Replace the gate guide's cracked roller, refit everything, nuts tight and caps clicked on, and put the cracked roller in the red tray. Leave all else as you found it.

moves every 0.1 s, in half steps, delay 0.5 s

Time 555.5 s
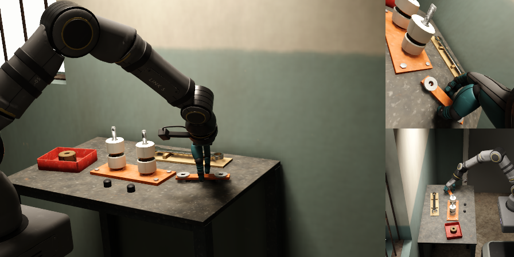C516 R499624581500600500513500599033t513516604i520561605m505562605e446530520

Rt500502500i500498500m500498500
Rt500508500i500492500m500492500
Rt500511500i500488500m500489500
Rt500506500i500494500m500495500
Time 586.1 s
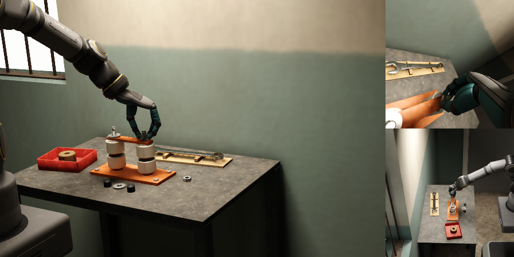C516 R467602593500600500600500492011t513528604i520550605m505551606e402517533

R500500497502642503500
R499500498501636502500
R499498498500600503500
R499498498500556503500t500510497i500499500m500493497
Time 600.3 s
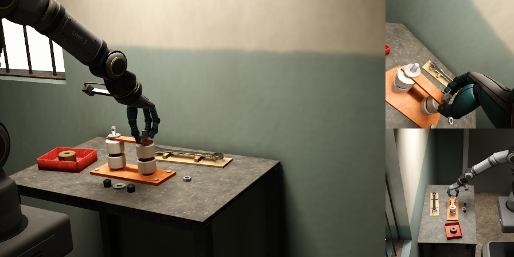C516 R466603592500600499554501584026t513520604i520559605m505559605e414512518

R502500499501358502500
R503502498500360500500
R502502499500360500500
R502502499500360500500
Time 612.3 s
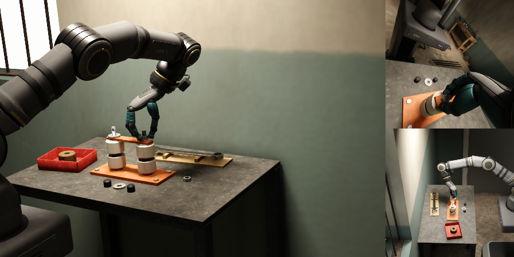C516 R467602593500600500401500488014t512525605i520551606m505552606e448543536

R500498500502566499500t500515495
R500498500502604499500t499512496i499493498m500494498
R500498500501624502500t499510497i499495498m500495498
R500498500501632502500
R500498500501634502500
R501498502500634500500t501512496m499494497
R501500502500632500500t502514495i499495498m499493497
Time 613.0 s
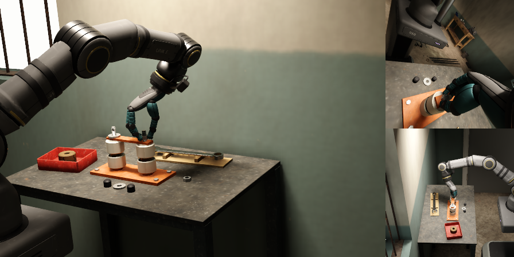C516 R467603593500600500400500500010t514527604i520550605m505551605e448540534

R503500500500632500500t502516495i499494498m499492497
R503498500502632499500
R503498500502622499500
R502498499502606499500
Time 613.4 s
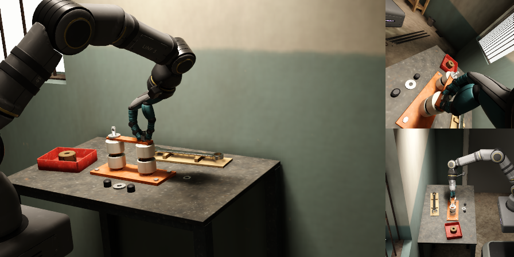C516 R467602593500600500425500566011t512526604i520549605m506551605e442527522

R502500499500590500500
R503498500500582500500t501510497i498496499m500494497
R503498500500578500500
R501498502502574499500
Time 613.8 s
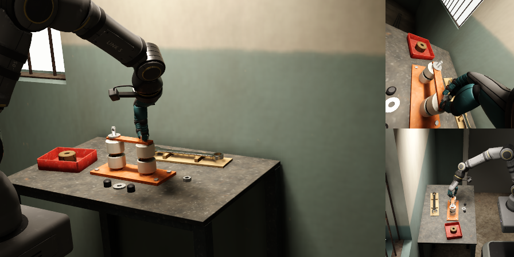C516 R466603593500600499491501600010t512527604i521549605m505551605e428516516

R501498502503574500500
R503500500500582500500
R503498500500598500500i499494498
R504498499499614498500t502513496i499493498m499492497
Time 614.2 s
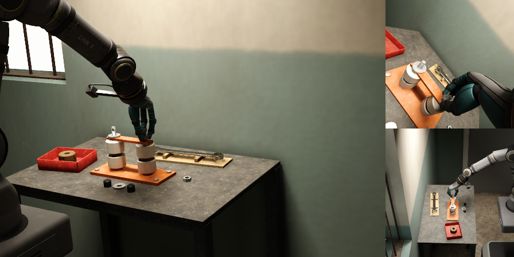C516 R466603592500600499545501589010t513528604i521550605m505551605e417513517

R504498499500626497500t502514495i499492497m499491496
R504498499500632497500
R502498499499634498500t501510497i499496499m500494498e475556598
R500498497500624500500t501511497i499497499
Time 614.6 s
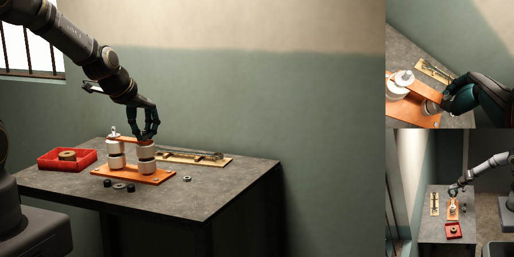C516 R466603593499600500578501563011t512528604i520550605m505552605e409513521

R499498498500604500500t503514496i499497499m500493497
R499500498500584500500t505515495i499496498m500491496
R499500498500572500500t506514495i498493497m500492496
R500500500500566500500t507515495
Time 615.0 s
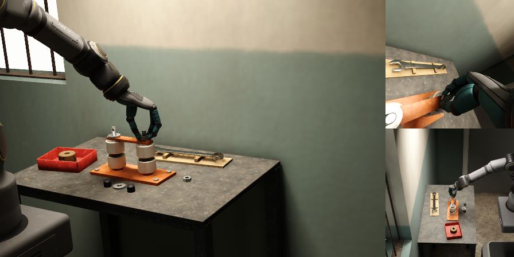C516 R467603593499600500600501501010t513527604i520549605m505551605e403517533

R503500500501566502500m499494497
R503500500501566502500
R503500500501566502500t510514495
R503500500501566502500
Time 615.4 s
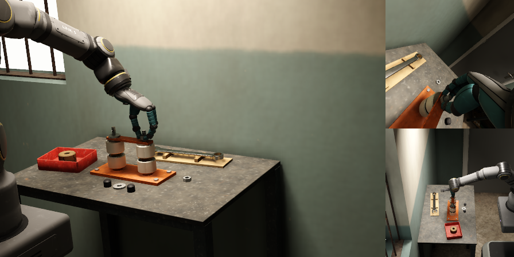C516 R467602593500600500578500438009t509528604i521550605m505550605e402528548

R503500500501566502500
R503498500501568502500t513513496
R503498500501568502500t515513496
R506498501500558500500t508512496i498491497
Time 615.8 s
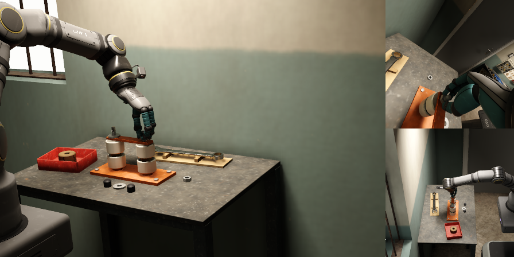C516 R467602593501600500554500416008t507528603i520549605m505550605e405533553

R508498501500538500500
hold
hold
R509500498
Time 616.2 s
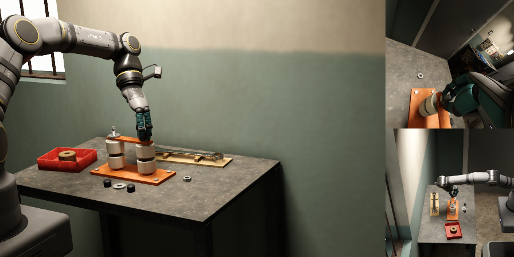C516 R466603592500600500519500402006t506530603i521551605m505547603e411540557

hold
hold
Rt508508498i498491497m500496499
Rt507501500i498495498m501500500
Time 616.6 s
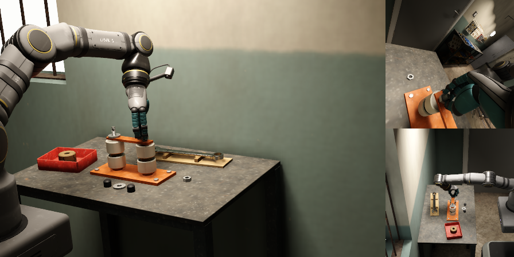C516 R466602593500600499493499400002t505534601i521551605m505546603e416545559

Rt507492503i499502500m501507502
Rt506484504i500508500m501512502
Rt507483504i500508500m500512502
Rt508482504i500507500
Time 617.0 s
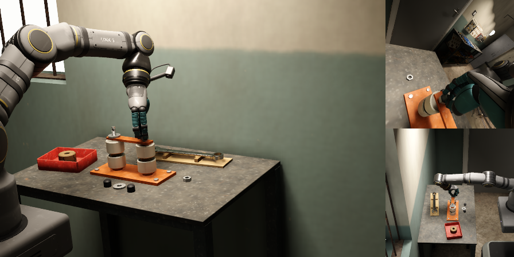C516 R466602592500600499493499400000t506537600i521550605m505546603e417545559

Rt508484503i500503500m500503500
Rt503494501
Rt500501500
Rt498504499
R500498500501494502500
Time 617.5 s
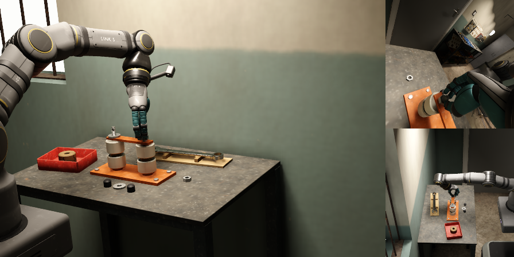C516 R466601592500600500493500400014t508529602i520556605m506556605e417545559

R500498500501460502500t499502500
R500500500500416500500
R500500500500380500500
R500498500499364498500
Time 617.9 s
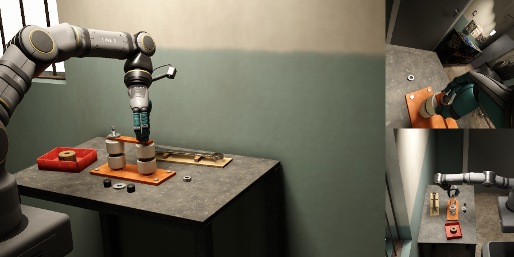C516 R467602593500600500493500400030t515516605i520559605m505559605e417545559

R500498500500360500500
R500498500500358500500
R499500498500358500500
R499500498499358498500
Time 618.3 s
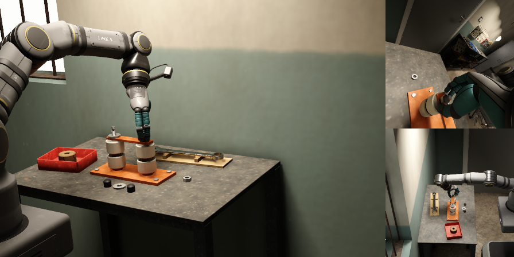C516 R467603593500600500510500401026t513520604i520559605m506559605e414542558

R500500500500360500500
R498500501500366500500
R500500500502400499500
R500498500
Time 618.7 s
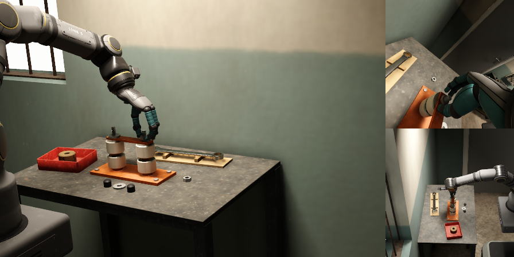C516 R467602593500600500577500436026t513520605i520559605m506559605e402528548

R500498500502478499500
hold
hold
hold
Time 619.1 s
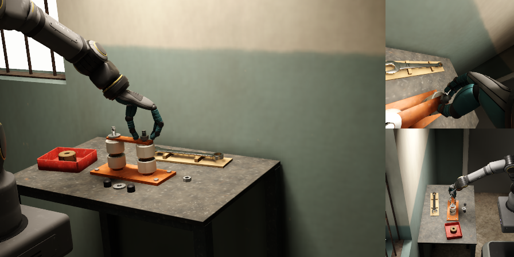C516 R467602593499600499599501510026t513520605i520559605m506559605e403516531

Rt500506500i500496500m500495500
Rt500511500i500490500m500490500
Rt500503499i500499500m500499500
Rt500508498i499496499m500496499
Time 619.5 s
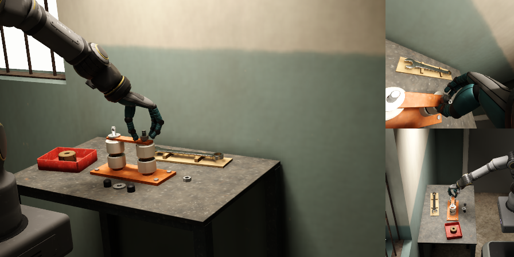C516 R467602593500600500594500535026t513520605i520559605m506559605e404514526

Rt501513495i499496498m499495497
Rt501516495i499493498m499493497
hold
hold
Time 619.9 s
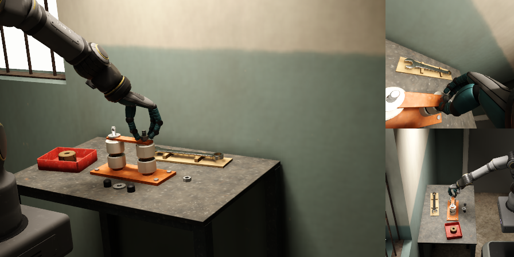C516 R467602592500600500594500535015t513525605i520553605m506553605e404514526

R504500502500510500500t503514495
R504500502500532500500i499494498
R504500502500552500500
R501500502500566500500
R503500500500570500500
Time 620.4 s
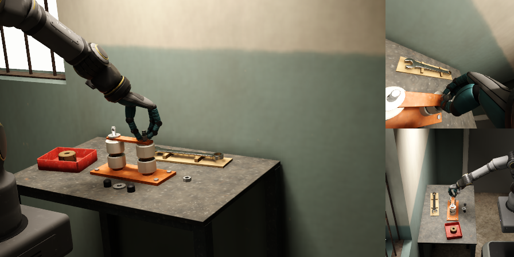C516 R466602592500600500594500535011t512528604i520552604m505551604e404514526

R503500500500570500500
R504500499500570500500
R503500498500570500500i499496499m500493498
R502500496500572500500
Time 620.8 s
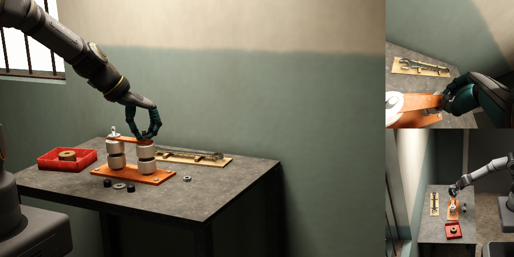C516 R466602592500600500597500523011t511528604i520551604m505551604e403515529

R502500496500572500500
R502500496498572501500t506514496m500491497
R502500496498572501500
R502500499501572502500
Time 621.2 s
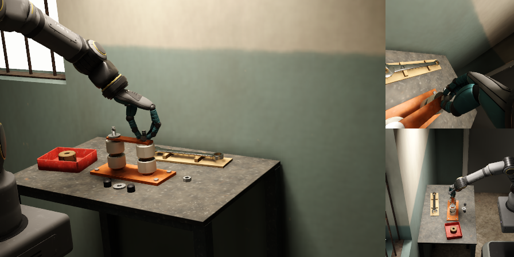C516 R467602593500600500598500479010t511528603i520550604m505553604e401520539

R503500500500570500500t508514495i499494498m500496498
R503500500500570500500
R504500499500570500500
R504500499500572500500
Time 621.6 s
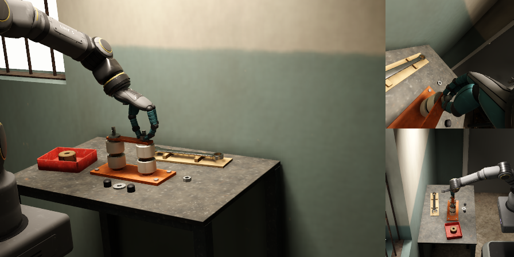C516 R467602593500600500585500447010t509529603i520551604m505551605e401525545

R504500499501572502500t512513496i498494498m499494498
R504500499500572500500
R504500499500572500500
R507500500500570500500t507513496i499492498m500497499
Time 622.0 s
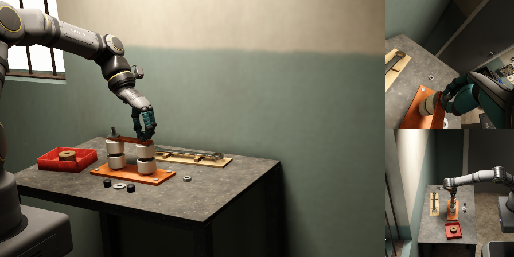C516 R466602593500600500558500418009t508529603i520551604m505551604e404533552

R509498498500570500500
R509498498500560500500
R509498498500540500500i498492498m500497499
hold
